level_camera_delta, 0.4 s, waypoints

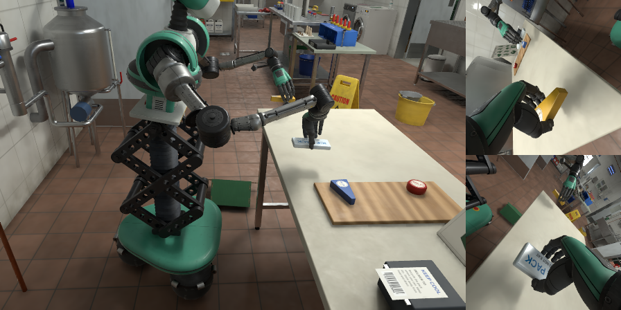R 285 514 1036, 14 99 1, 0 -1 100, 53, tips 15 11 124, 20 80 125, 5 80 125, -13 78 122, -28 76 110. L 270 537 1545, 39 92 3, -7 0 100, 37, tips 16 -20 124, 21 -71 125, 4 -73 125, -12 -73 121, -28 -69 110. Base. Camera 1402, 2 49 87, 100 -3 0

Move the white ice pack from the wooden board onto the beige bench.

R531553486499492500485t501514499i500493499m500495499r501499500l500500500 L514550499500500499485t499487497i500506499m499504499r500502500l500500500 B500500500
